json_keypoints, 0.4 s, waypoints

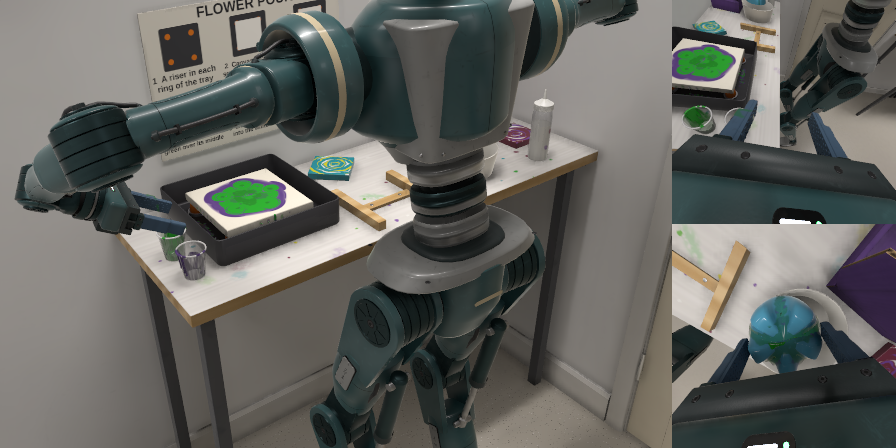R 341 -357 117, 7 9 -99, 74 -67 -1, 97. L 227 383 190, -11 -86 -49, -99 13 -1, 72. Base. Camera -763 720 758, 71 -48 -51, -57 -82 -3
{"right": {"points": [332.5, -367.4, 236.4, 297.8, -317.8, 117.4, 384.1, -396.6, 116.8]}, "left": {"points": [240.6, 486.1, 249.3, 181.8, 388.8, 189.6, 272.6, 376.6, 190.4]}, "base": [0.0, 0.0, 0.000]}

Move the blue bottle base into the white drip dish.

{"right": {"points": [328.8, -402.3, 223.4, 296.1, -353.0, 104.2, 380.0, -431.8, 104.1]}, "left": {"points": [241.1, 486.2, 249.0, 182.1, 388.9, 189.4, 272.9, 376.6, 190.1]}}
